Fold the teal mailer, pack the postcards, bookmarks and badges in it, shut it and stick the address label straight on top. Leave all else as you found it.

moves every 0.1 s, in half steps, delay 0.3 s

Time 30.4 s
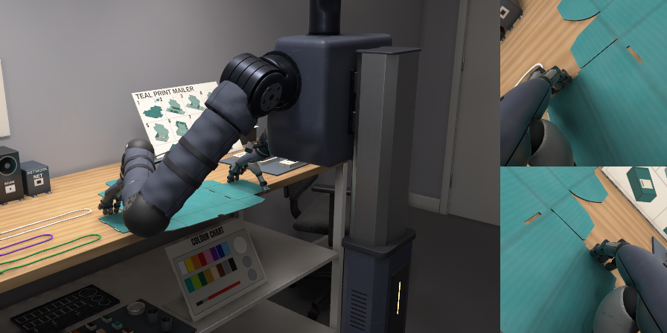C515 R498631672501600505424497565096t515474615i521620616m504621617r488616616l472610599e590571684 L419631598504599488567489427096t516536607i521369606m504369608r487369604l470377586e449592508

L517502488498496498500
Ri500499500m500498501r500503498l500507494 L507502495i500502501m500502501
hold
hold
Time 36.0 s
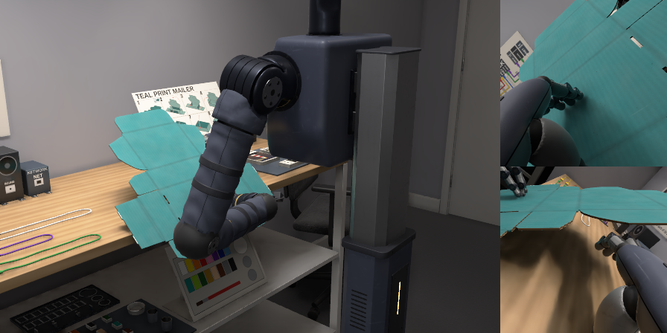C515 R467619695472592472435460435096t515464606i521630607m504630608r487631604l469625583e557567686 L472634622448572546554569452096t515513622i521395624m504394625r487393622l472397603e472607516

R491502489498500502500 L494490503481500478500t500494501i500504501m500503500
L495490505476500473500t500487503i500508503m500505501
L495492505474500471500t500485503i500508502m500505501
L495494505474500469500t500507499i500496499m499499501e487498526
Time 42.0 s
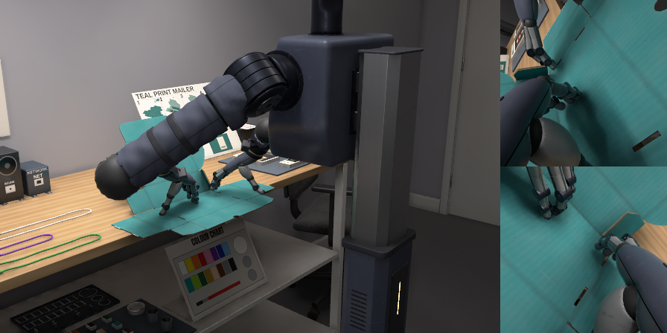C515 R489628642505600496414506551096t515464606i522630607m504630608r487631604l469625583e571575683 L449629622483597518432502427096t517516622i520393623m504391624r487393622l472397603e432576520

hold
Ri499500500 Lt498486504m500507502
hold
Lt500486504i503504501m500508502
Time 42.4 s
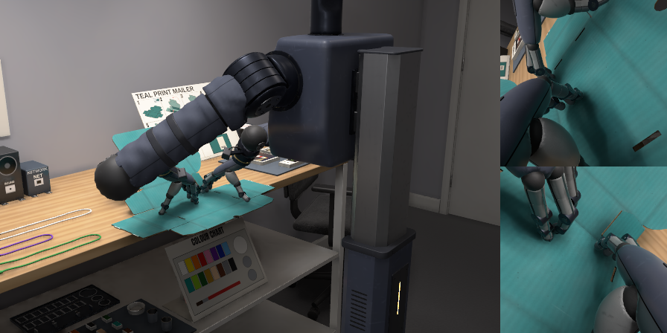C515 R481631641503600498421503561096t515464606i522630607m504630608r487631604l469625583e562580679 L449629622483597519432502427096t513515622i521394624m505393625r487393622l472397603e432576520

Lt501486504
Rm500501500 L494530497496502501500m499508502
Lt502486504
R495504505
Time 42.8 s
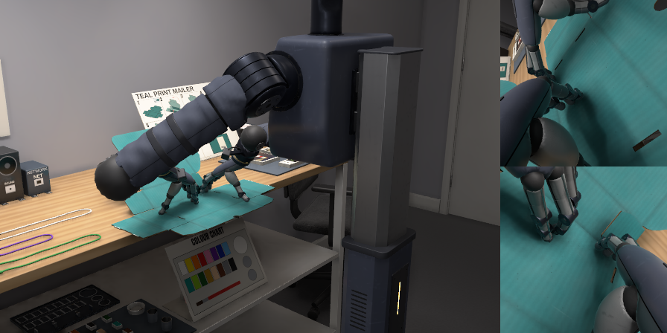C515 R481631641503600498421503561096t515464606i521630607m504630608r487631604l469625583e562580679 L449629622484597520431503427096t512513622i521394624m505393625r487393622l472397603e433576520

R493506505 Lt503486504i502502501
R493506505m500502499
Lt504486504i502502501
Lt504486504i502502501
Lt505486504
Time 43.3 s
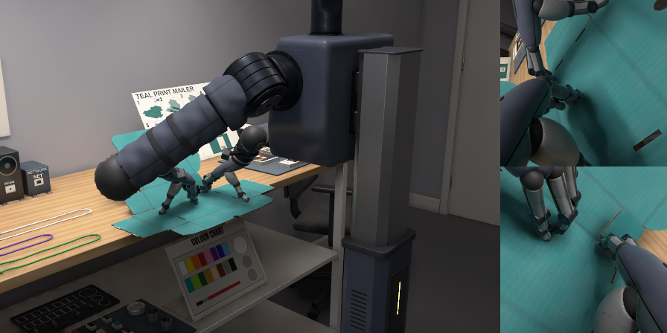C515 R481631641503600498420503561096t515464606i521630607m504630609r487631604l469625583e562580679 L449629623484597520431503428096t512513622i522396625m504394626r487393622l472397603e433576520

R504502501500498500500 Lm500507501
R522500499500490502500 Lt506486504
R539502505500478502500
R553502517503468504500 Li501503501
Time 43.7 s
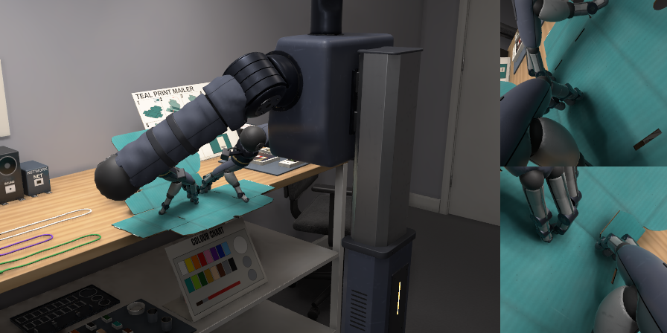C515 R480631641503600498420503560096t515464606i521630607m504630609r487631604l469625583e562580679 L449629623483597520431503428096t513512623i522394624m504393626r487393622l472397603e432576520

R560500530503458504500 Lt506486504
R568498543500450500500m500499500
R571494545498446500500 Li500502501
R573494533499446504500 Lt507485504
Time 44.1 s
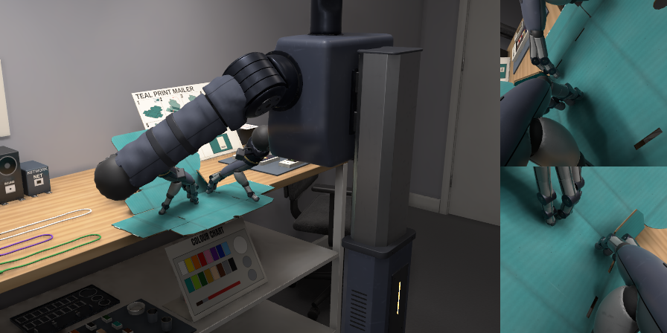C515 R486631642501600499414501552096t515464606i521630607m504631608r487631604l469625583e572577682 L449629623483597520431502428096t513512623i522394624m504394625r487393622l472397603e432576520

R573492517499448510500
R575494502498450514500 Lt507486503
R573498486497456521500
R572506466493466527500 Lt507486503
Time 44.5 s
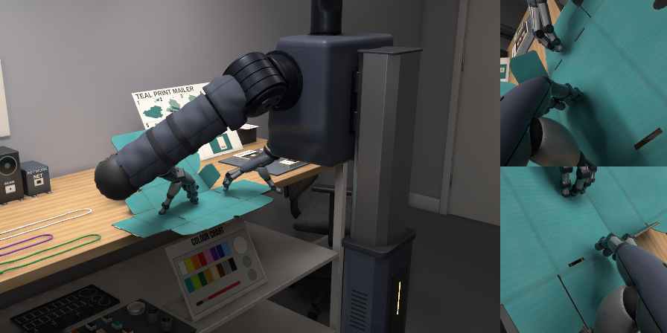C515 R503630650499600501401498512096t515464606i521630607m504630608r487631604l469625583e595561688 L449629623483597520431503428096t514512623i522394624m504394625r487393622l472397603e432576520

R563514455493476527500 L495532495
R541516458494486519500 Lt508486504i500504501m500506501
R522518465494492513500
R514518470494496513500e520518481 Lt508486504
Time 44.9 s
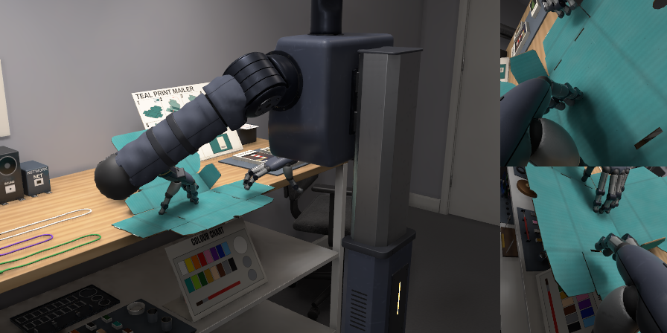C515 R519629646483599497403483481096t515464606i521630607m504630608r487631604l469625583e614548684 L449629623483597519430502428096t514513622i522394624m504394625r487393622l472397603e432576520

R514518470496498513500e525520478 Lm501505501
R516516468496498513500e528526470
R518530455496500513500e527542462 Lt509486504i500505502
R520544441498504512500
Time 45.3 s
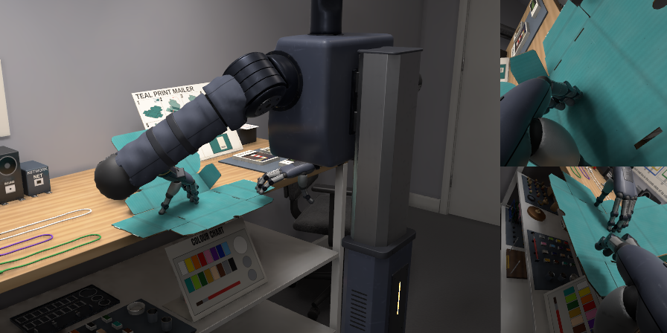C515 R526632638471595492408470474096t515464606i521630607m504630608r487631604l469625583e621550679 L449629623483597519430502428096t514512623i521393624m503394625r487393622l472397603e432576520

R513552432498506512500 Lm501505501
R496564438497506506500 Li500505502
R473572451498504502500
R455564478 Lm501504501
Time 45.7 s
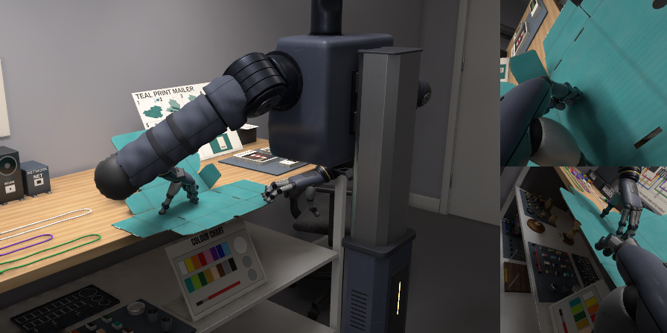C515 R530637630463593490411462475096t515464606i521630607m504630608r487631604l469625583e627558671 L449629623483597519430502428096t514512623i521393624m504394625r487393622l472397603e432576520

R444552501
R439546514 Lt509487503
R441538514
R461502509 Lm501504501
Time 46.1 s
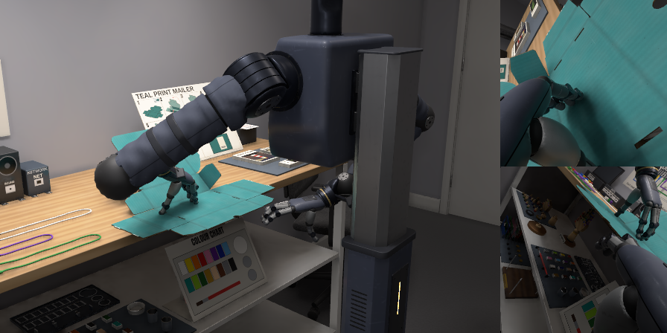C515 R526652617459590490412457479096t515464606i521630607m504630608r487631604l469625583e625575661 L449629623483597520430502428096t514512623i521394624m504394625r487393622l472397603e432576520

R484466504 Lt509486503
R502448500 Li499504501
R505442495 Lm501503501
R498436500500500498500
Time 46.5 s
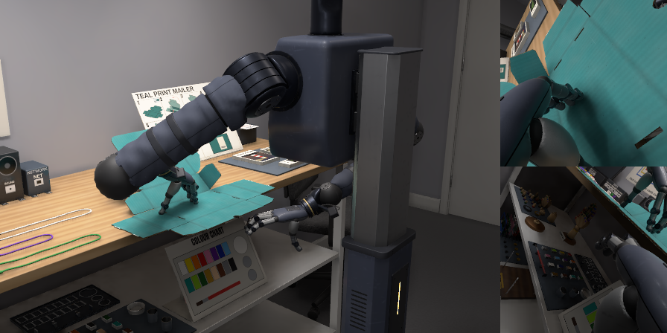C515 R515658619459590490412457479096t515464606i521630607m504630608r487631604l469625583e617584660 L449629623483597519430502428096t515512623i521394624m504394625r487393622l472397603e432576520

R487430510501500496500 Lt509486504
R475434522503500494500
R467440528503500492500 Li501502501
R462448533504500487500 Li501501501
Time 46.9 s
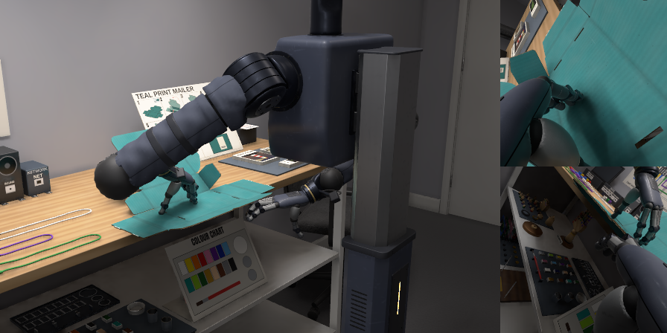C515 R516646619460591490412458479096t515464606i521630607m504630608r488629606l469625583e616576669 L449629623482597519430502428096t515512623i520396625m504394625r487393622l472397603e432576520

R462458535506500483500 Lm502502501
R462472533506500481500l498506493 Li502501500
R462484533504500481500
R467494528504500485500l498506492 Li503500501
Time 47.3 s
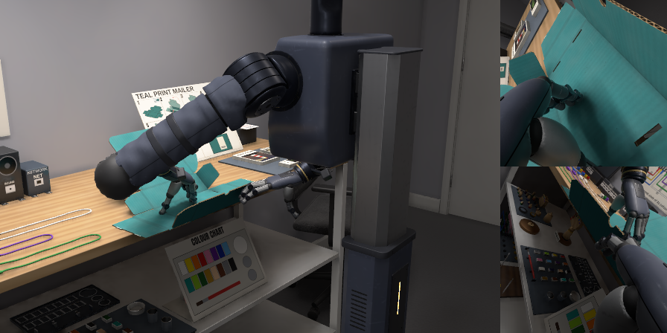C515 R512634624467594492409466479096t515464606i521630607m504630608r488631604l471621588e609567679 L449629623482596519431501428096t516511623i520396625m503394626r487393622l472397603e432576520

R481500521503500492500l498505493 Lt507489503m503502500
R513510504499504504500 Li503500500
R545518490496510515500
R562524482496520517500 Lt506490503
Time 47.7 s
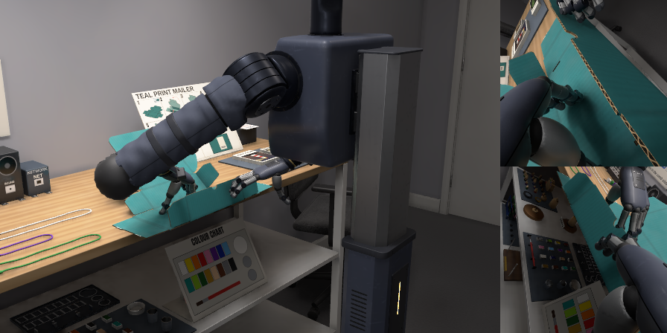C515 R506630630479598495405478477096t515464606i521630607m504630608r488631604l469625583e599562686 L448629623482596519431501428096t516511624i520396625m503394626r487393622l472397603e432576520

R562526482496526517500e576516452 Lt506491502
R558528482498530516500l500500501e564516453 Lt506492502
R555532491500540516500l501498503 Lt505493502m501503501
R549536504500556518500l501497504 Lt505494502i503502501
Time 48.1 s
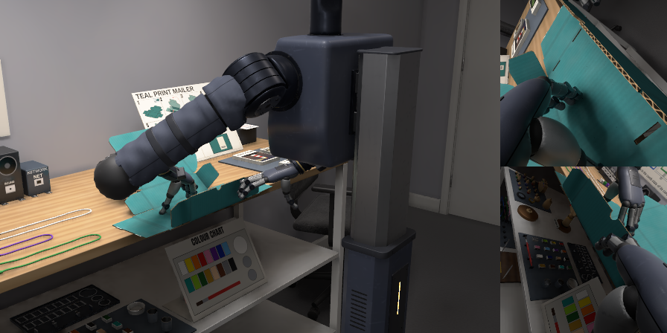C515 R514633628472596496406471484096t515464606i521630607m504630608r488631604l468628578e610564680 L448629623482597519431501427096t516510624i521394624m505394625r487393622l472397603e432576520

R523530521502560516500 Lt506495501
R481520539501552510500 Lt507495501
R454508546502536502500l500500501 Lt506494501
R451500543499516492500 Lm501502500
